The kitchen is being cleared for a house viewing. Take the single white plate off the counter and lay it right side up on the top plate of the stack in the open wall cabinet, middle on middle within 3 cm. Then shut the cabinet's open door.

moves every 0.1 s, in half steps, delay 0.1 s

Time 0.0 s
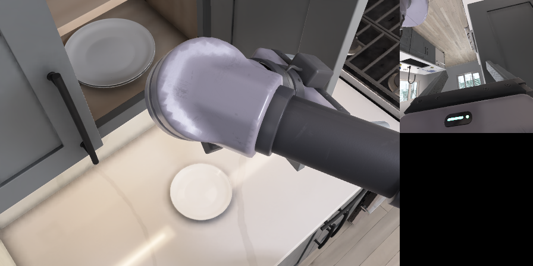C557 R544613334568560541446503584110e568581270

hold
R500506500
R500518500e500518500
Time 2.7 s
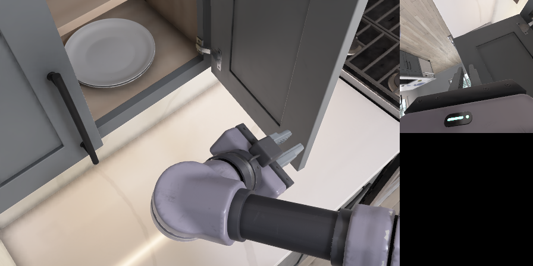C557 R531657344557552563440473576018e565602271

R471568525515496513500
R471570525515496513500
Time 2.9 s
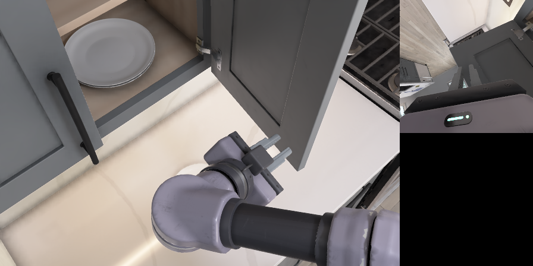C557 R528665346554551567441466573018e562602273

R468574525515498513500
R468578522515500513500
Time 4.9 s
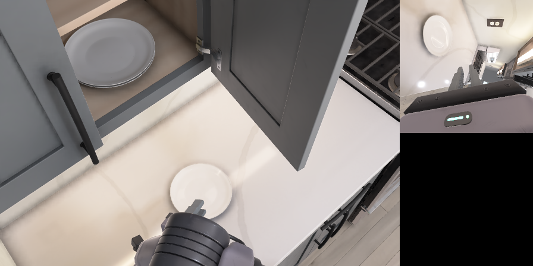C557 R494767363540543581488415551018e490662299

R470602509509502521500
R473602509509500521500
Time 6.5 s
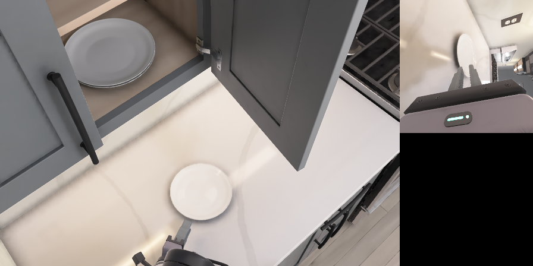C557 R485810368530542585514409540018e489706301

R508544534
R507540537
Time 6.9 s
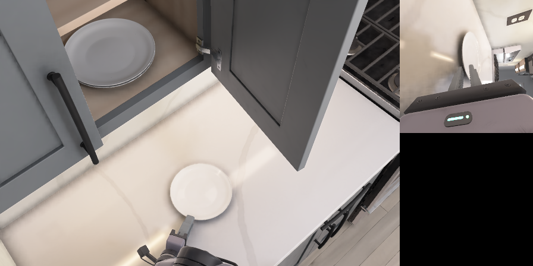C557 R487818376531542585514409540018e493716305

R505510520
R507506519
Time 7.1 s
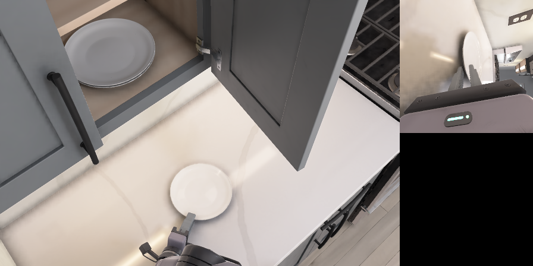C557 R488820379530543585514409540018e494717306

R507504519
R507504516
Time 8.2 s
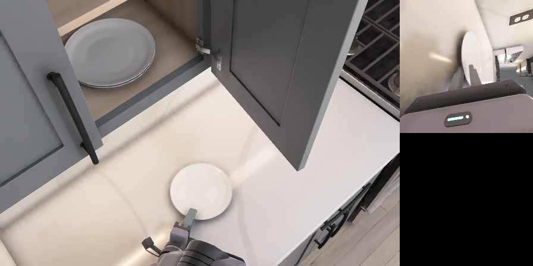C557 R489820381530543585514410540004e496718308

hold
hold
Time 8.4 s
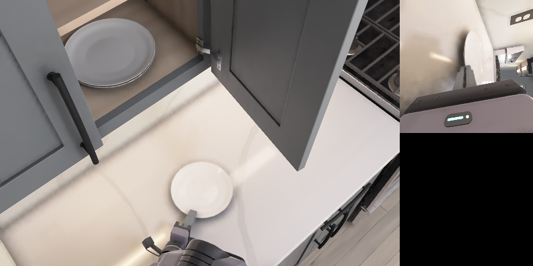C557 R489821381530543585514410541003e496718309

hold
hold
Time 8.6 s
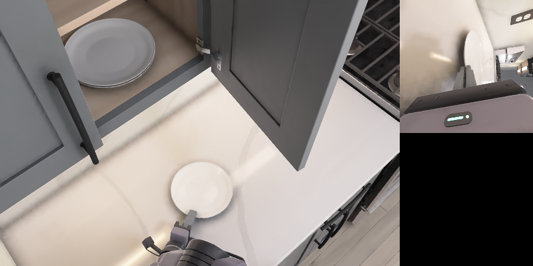C557 R489821381530544585514410541003e496717309

hold
R500494500
R500488500
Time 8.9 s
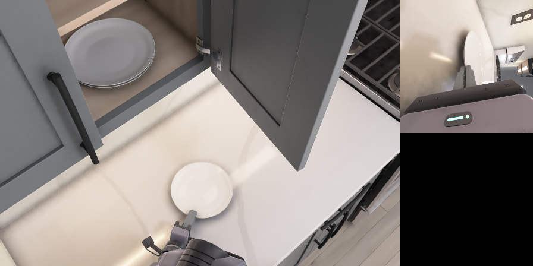C557 R489821381530544585514410541003e496717309

R500482497
R499474496
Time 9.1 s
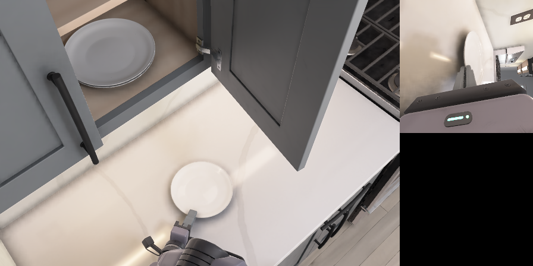C557 R489819381530544585514410541003e495715309

R497470494
R497470491
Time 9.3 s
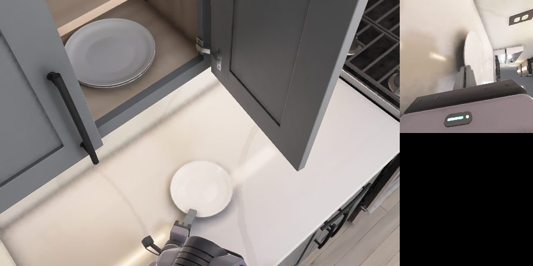C557 R488816381529544585515410541003e494711309

R497474491
R499480493
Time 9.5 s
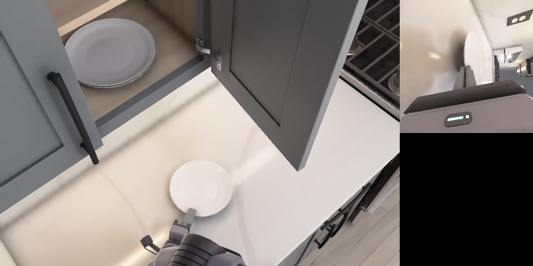C557 R488813380529544585514410541003e493708309

R499488496
R499494499
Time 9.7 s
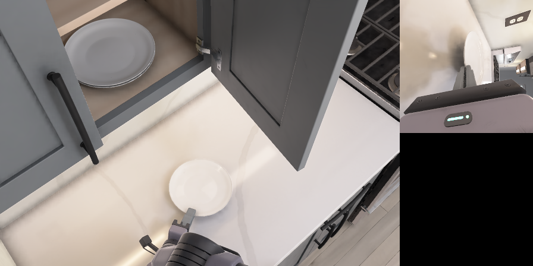C557 R488812379530544585514410541003e492707308

hold
hold
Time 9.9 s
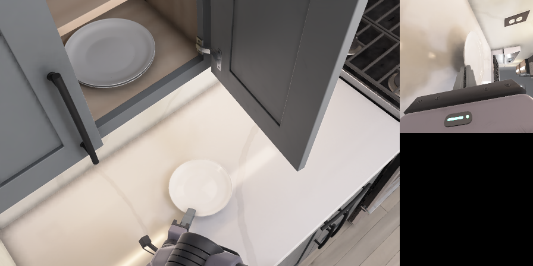C557 R488811379530544585514410541003e492707308

R500486494504500499500
R499472490
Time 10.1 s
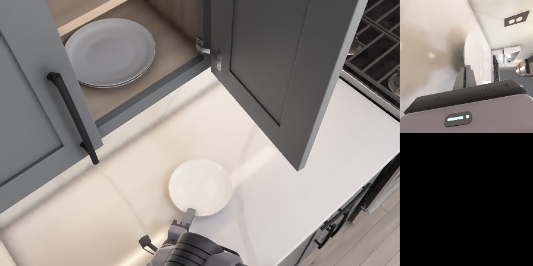C557 R488810379530543585514410541003e492706308

R498456486
R496440482503498497500
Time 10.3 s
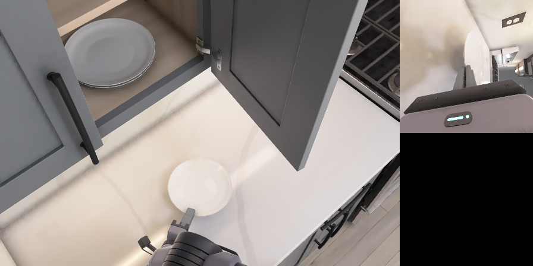C557 R487806377529543585514410541003e491701307

R496420476
R497406470501498499500
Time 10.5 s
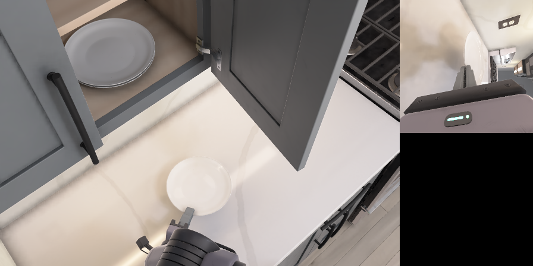C557 R487798374528543586513410541003e489692306

R497400467501498499500
R498398469503496497500
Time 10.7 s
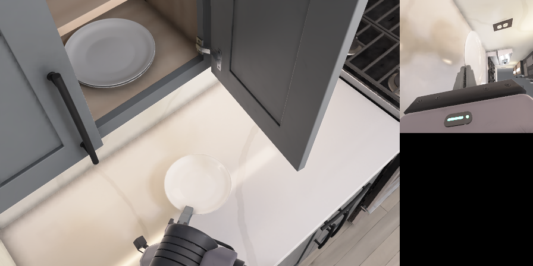C557 R486787371527544586513410542003e488680304

R499398467504496499500
R501396466504496499500
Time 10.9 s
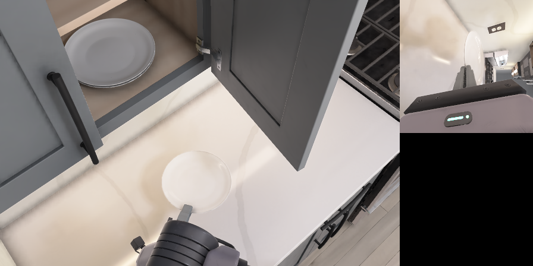C557 R486776367525544586512410542003e489669300

R502396468504496499500
R502398468504496499500
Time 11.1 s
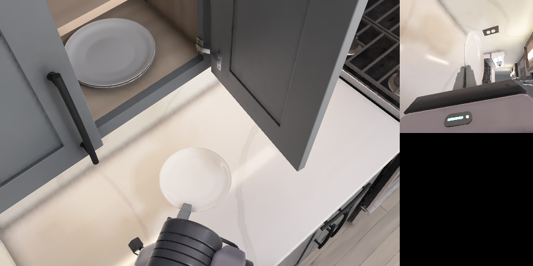C557 R486765363523544587511410542003e491658297

R505398468503494497500
R505398468503494497500
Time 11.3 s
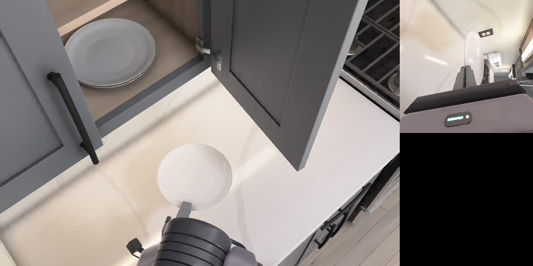C557 R487754360521544588509410543003e495648293

R507396466504494499500
R507396466504492499500
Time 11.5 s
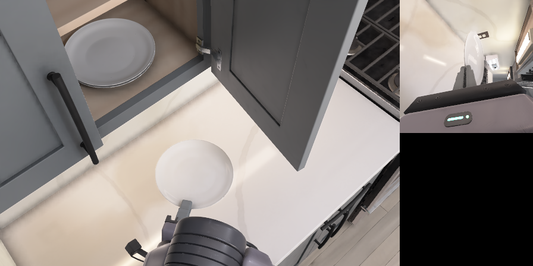C557 R487743356518543588508410543003e500638289

R508398468503492500500
R511398468503492500500
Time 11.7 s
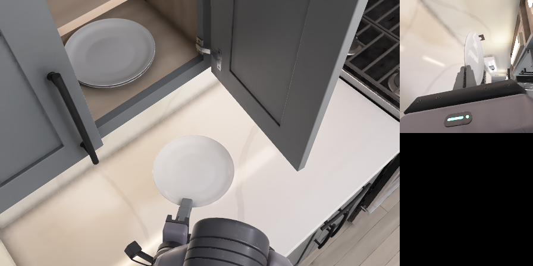C557 R488732352515544589507410543003e508628284

R512398469504490499500
R512398469504490499500
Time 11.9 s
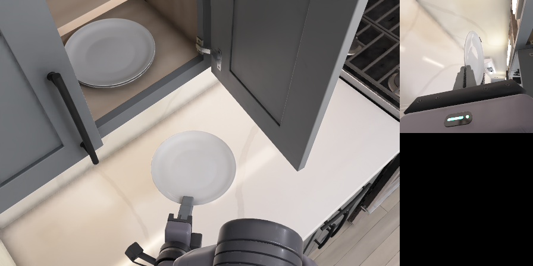C557 R490721348511544589505410543003e517619280

R511396471504490499500
R511396473504488499500
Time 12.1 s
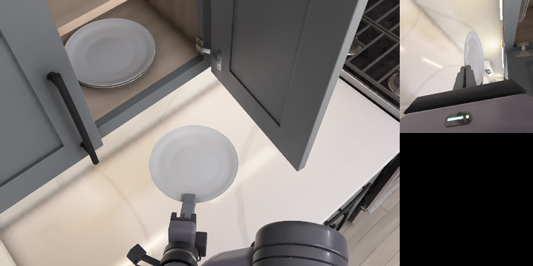C557 R491709345507543590503410543003e528612277

R512396478504486502500
R513394485504486502500
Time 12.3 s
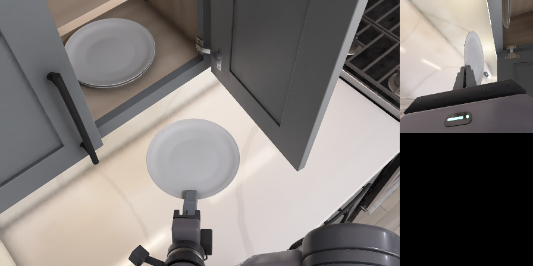C557 R492698342502543590501410543003e541607274

R510392496506486500500
R503394509507484502500
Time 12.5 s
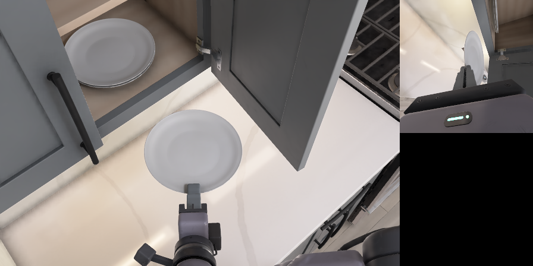C557 R493687342496543590499410543003e554603272

R491402531506480500500
R480414555504480499500
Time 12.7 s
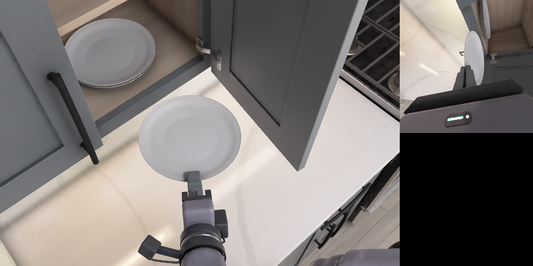C557 R492676344489543590495410542003e565602271

R468436574504480499500
R457454585504480499500
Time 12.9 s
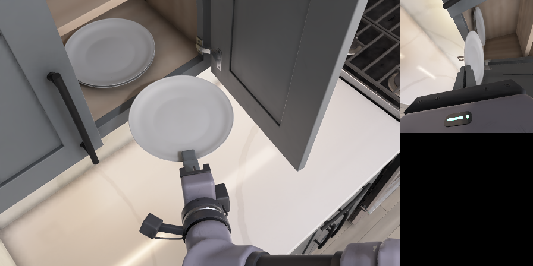C557 R489669353481543588491410542003e568602270

R451468588503482500500
R451476588503482500500
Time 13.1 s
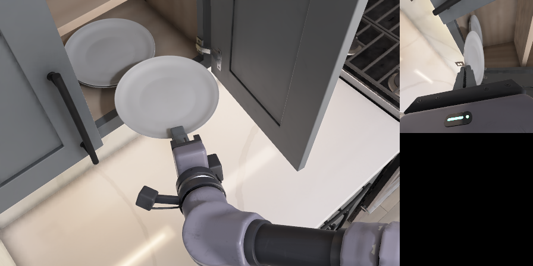C557 R482665365473544586487410542003e566602271

R449482589503482500500
R449488586503482500500
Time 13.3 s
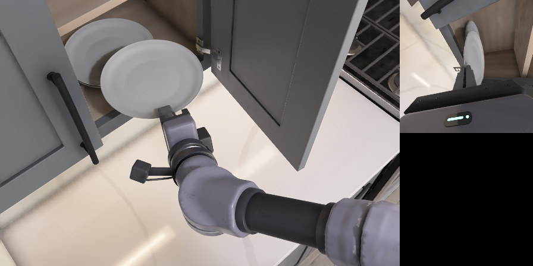C557 R478664372468544584484410541003e561603275

R450492575503484500500
R453494561504486502500
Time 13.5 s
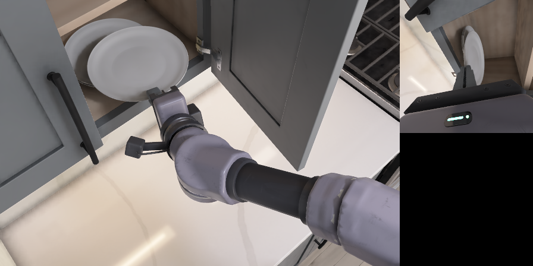C557 R472663381463544581481410540003e556604279

R459494550504486502500
R463494543504488502500
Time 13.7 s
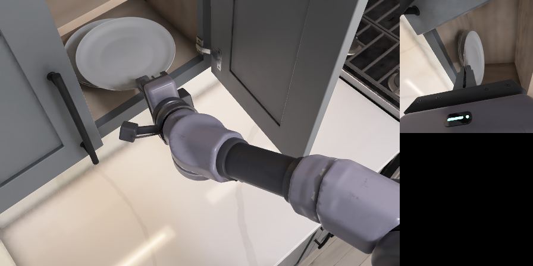C557 R467663387458544579478410538003e552605283

R472496535503492503500
R478498523501494501500
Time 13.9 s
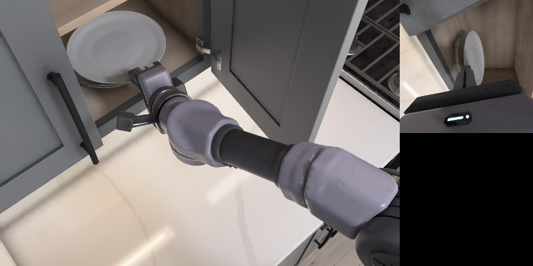C557 R464663391454543578477410537003e550606286

R487496512501496501500
hold
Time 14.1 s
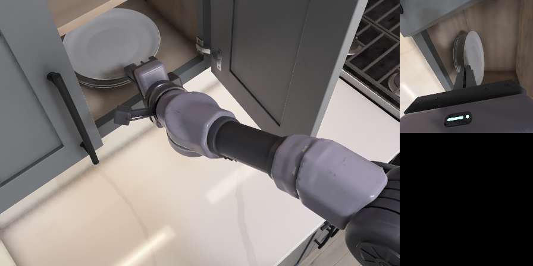C557 R463663392453544577477410537003e549606288

hold
hold
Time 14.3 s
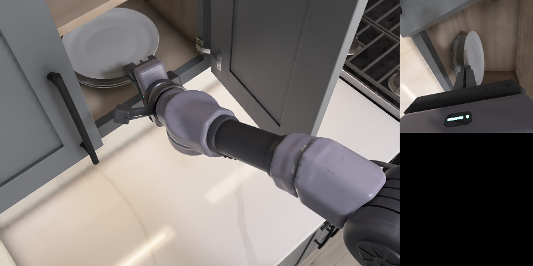C557 R463663392453543577477410537003e549606288

hold
R500496500503500503500
R499500501
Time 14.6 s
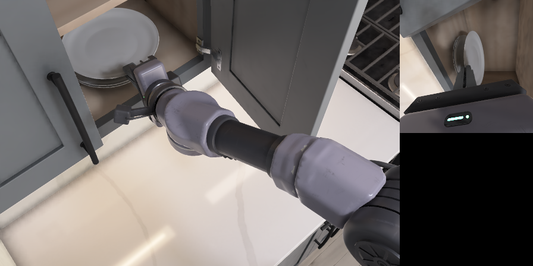C557 R463663392453543577477410537003e549606288

R494510505500500500500
R493520510
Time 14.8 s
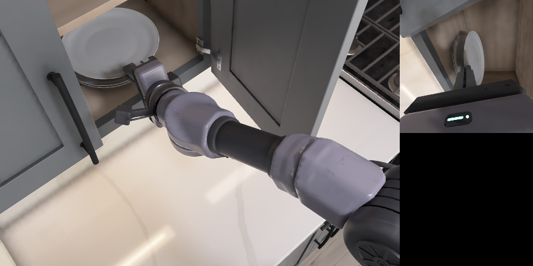C557 R463664392453543577478410537003e548607289

R491526511500500500500
R496526507499500499500
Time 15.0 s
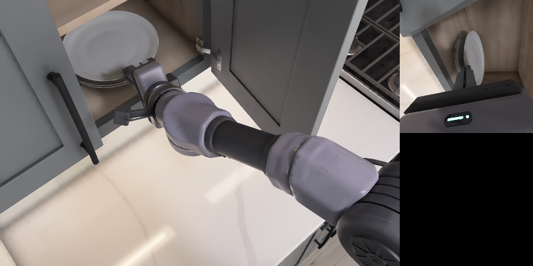C557 R462667394453544577477410537003e546607291

R499518501
R499510501
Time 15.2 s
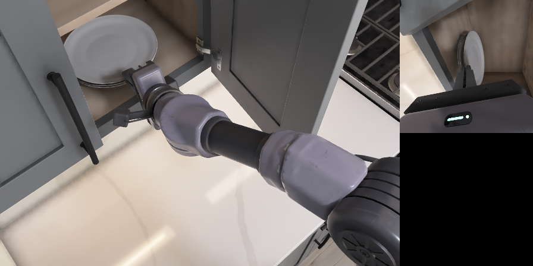C557 R461671394454546576476411539003e545608292

R499508501
R500504500500500500500
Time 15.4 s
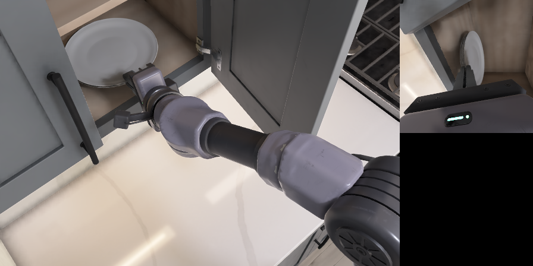C557 R461672395454545576476411539003e545608292

hold
hold
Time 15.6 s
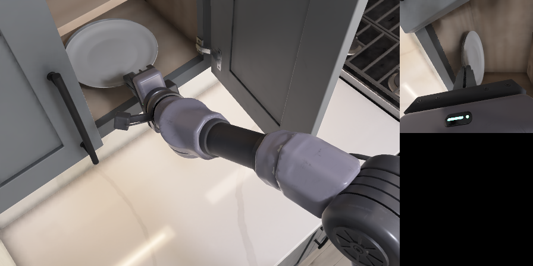C557 R461673395454546576476411539003e545608292

hold
hold
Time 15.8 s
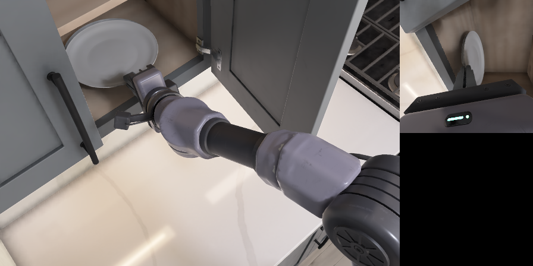C557 R461673395454546576476411539003e545608292

R499498501500500500515
hold
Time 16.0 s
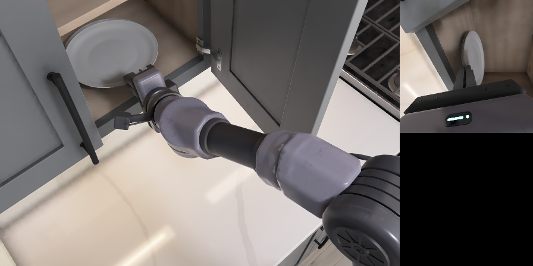C557 R461673395454547576475412539003e545608292

hold
hold
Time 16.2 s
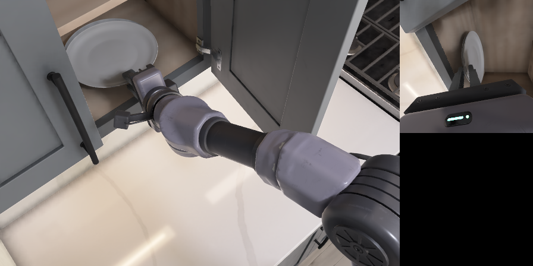C557 R461673395454546576475411539018e545608292

R499498499
hold
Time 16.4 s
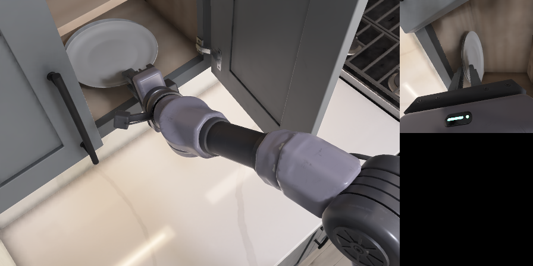C557 R461672395454546576476411539018e545608292

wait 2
R501500499
R504500493
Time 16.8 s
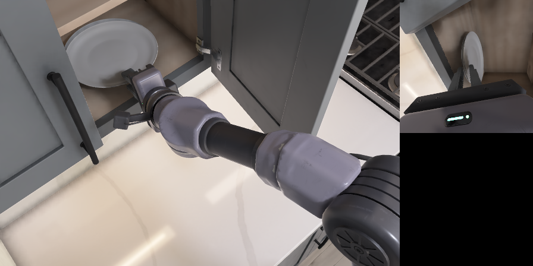C557 R461672394454546576476411539018e545608292

R510498485
R515498475
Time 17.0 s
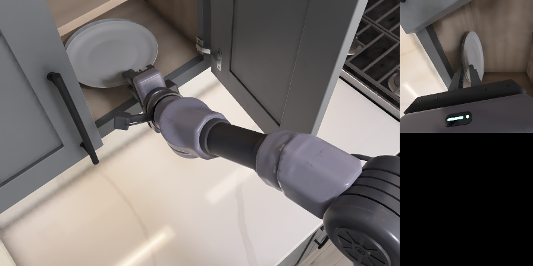C557 R462672393454546576476411539018e546608291

R521496467
R525492460
